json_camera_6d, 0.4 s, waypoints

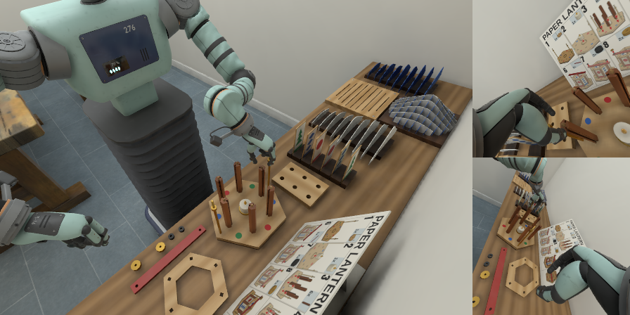R -262 155 424, 7 67 74, 99 -11 0, 16, tips 13 20 104, 13 60 105, 5 36 62. L 74 12 661, 10 67 74, -95 -15 26, 16, tips 13 -19 105, 13 -60 105, 5 -36 62. Base. Camera 689, -7 -67 -74
{"right": {"position": [-0.262, 0.155, 0.424], "rotation": [-0.083, -0.735, 0.673, 0.994, -0.108, 0.005], "gripper": 0.016, "thumb": [0.013, 0.020, 0.104], "index": [0.013, 0.060, 0.105], "middle": [0.005, 0.036, 0.062]}, "left": {"position": [0.074, 0.012, 0.661], "rotation": [-0.286, 0.730, -0.621, -0.953, -0.149, 0.263], "gripper": 0.016, "thumb": [0.013, -0.019, 0.105], "index": [0.013, -0.060, 0.105], "middle": [0.005, -0.036, 0.062]}, "base": [0.000, 0.000, 0.000]}

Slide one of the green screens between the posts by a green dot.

{"right": {"position": [-0.262, 0.155, 0.424], "rotation": [-0.083, -0.735, 0.673, 0.994, -0.108, 0.005], "gripper": 0.016, "thumb": [0.013, 0.019, 0.105], "index": [0.013, 0.060, 0.106], "middle": [0.005, 0.036, 0.062]}, "left": {"position": [0.074, 0.009, 0.657], "rotation": [-0.285, 0.731, -0.620, -0.953, -0.148, 0.263], "gripper": 0.019, "thumb": [0.013, -0.016, 0.105], "index": [0.013, -0.064, 0.107], "middle": [0.005, -0.036, 0.067]}, "base": [0.000, 0.000, 0.000]}
